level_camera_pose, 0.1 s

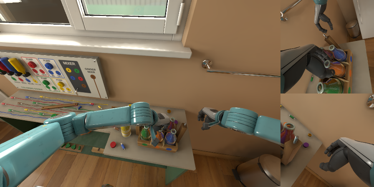R 317 487 290, 0 100 0, 14 0 99, 35, tips 15 22 124, 21 72 125, 4 72 125. L 95 489 254, -1 100 0, -82 -1 -57, 36, tips 15 -21 124, 21 -72 125, 4 -72 125. Base. Camera 640, 0 69 72, 100 0 0
R579622323500600500514500599035t500500500i500500500m500500500 L524622313499600500418499443036t500500500i500500500m500500500 B500500500

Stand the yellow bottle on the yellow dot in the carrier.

R579622323500600500514499599036 L522614314499600500418499443045t500504500i500495500m500495500
